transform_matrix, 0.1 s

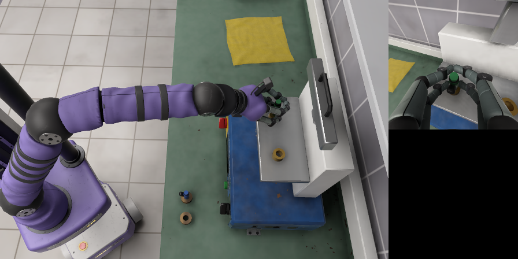R 313 708 343, 27 80 -54, 95 -30 3, 0, tips 18 -6 146, 18 8 146, -18 16 147, -18 -14 147. Camera 531 272 1077, -36 25 -90, 58 81 0
matrix: 0.132 0.955 0.266 0.313 0.520 -0.295 0.801 0.708 0.844 0.033 -0.536 0.343; gripper: 0.000; thumb: 0.018 -0.006 0.146; index: 0.018 0.008 0.146; middle: -0.018 0.016 0.147; ring: -0.018 -0.014 0.147

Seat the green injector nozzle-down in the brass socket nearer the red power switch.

matrix: 0.135 0.955 0.264 0.316 0.522 -0.295 0.800 0.709 0.842 0.030 -0.538 0.341; thumb: 0.018 -0.003 0.144; index: 0.018 0.005 0.144; middle: -0.018 0.009 0.144; ring: -0.018 -0.008 0.145
